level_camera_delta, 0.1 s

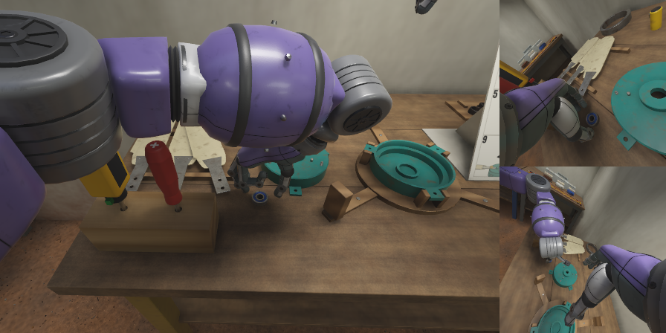R 260 54 314, 0 100 0, -89 0 45, 96, tips 15 -12 123, 21 106 124, 4 106 125, -13 107 122. L 23 331 295, 0 100 -6, 95 -2 -32, 44, tips 15 -17 124, 24 -76 125, 6 -76 125, -10 -41 66. Base. Head -11 43. Camera 374, 0 69 73, 100 0 0

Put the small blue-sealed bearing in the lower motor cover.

R500500500 L494499504507500500501t500500500i500499500m500500500r500500500
